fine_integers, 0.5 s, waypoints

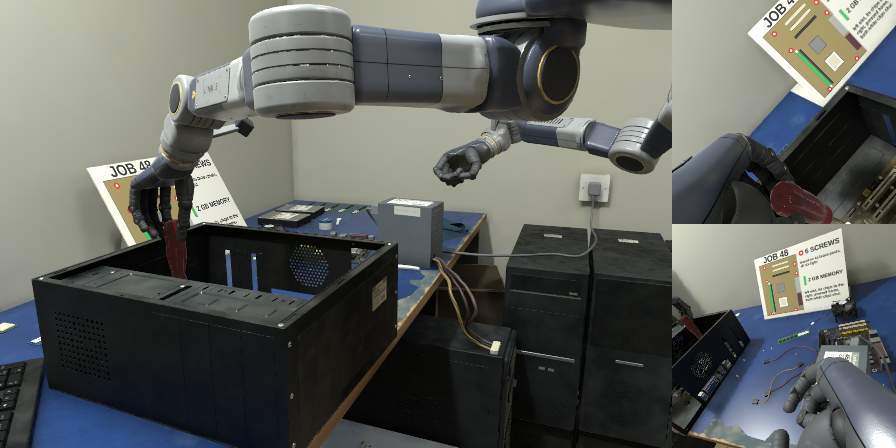R 565 -63 215, -59 58 -56, 74 67 -9, 8, tips 18 30 106, 18 64 108, 7 43 74, -10 40 66, -21 40 59. L 455 583 202, 3 1 -100, -91 -42 -3, 23, tips 16 -28 125, 22 -67 126, 4 -64 125, -13 -59 121, -28 -61 109. Base. Camera -421 692 411, 88 -40 -24, -42 -91 -2
56507,-6332,21459,-9361,-19838,-3748,805,1757,3040,10646,1761,6376,10786,660,4313,7438,-971,4010,6576,-2103,3957,5949,45540,58286,20152,-26263,16816,-350,2276,1573,-2760,12478,2154,-6706,12568,393,-6367,12490,-1291,-5904,12139,-2764,-6081,10881,0,0,0

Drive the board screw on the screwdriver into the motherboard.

56484,-6419,21452,-9357,-19840,-3768,838,1762,2958,10657,1846,6326,10784,657,4322,7458,-974,4035,6494,-2171,3964,5891,45456,58105,20152,-30740,4999,-284,800,1971,-5577,11470,2008,-4359,11684,464,-5901,12325,-1293,-5992,12144,-2754,-6174,10885,10,5,2
